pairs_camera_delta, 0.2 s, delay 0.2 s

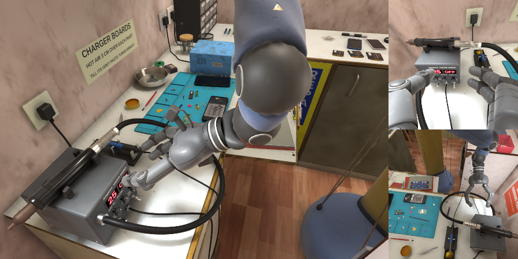R -113 73 499, -81 33 49, 27 -53 81, 74, tips 0 -53 177, 15 43 173, -15 44 174. Base. Camera 1382, -4 -75 -66

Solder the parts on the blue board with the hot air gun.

position x=-16 y=-35 z=-36 rotation rx=-19.4 ry=+16.6 rz=+2.5 grip=-23 thumb thumb_x=+0 thumb_y=+16 thumb_z=-13 index index_x=+0 index_y=-7 index_z=-10 middle middle_x=+0 middle_y=-7 middle_z=-11 | base forward=+0 left=+0 turn_left=+0.0
